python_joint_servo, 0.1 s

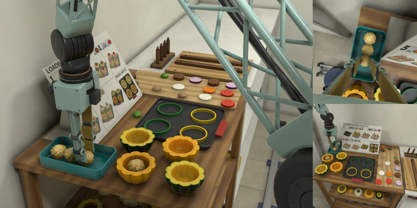R joints 55 47 111 0 22 -34, 450 -592 55, 0 0 -100, -35 -94 0, 42. Torso joints 228. Base. Camera 299 347 713, -6 -88 -48, -100 7 0
arm.servo_j([0.953, 0.813, 1.934, -0.002, 0.393, -0.590])
arm.gripper.move(0.042)
torso.move(0.228)
base.move(0.000, 0.000, 0.000)

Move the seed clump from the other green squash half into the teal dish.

arm.gripper.move(0.052)
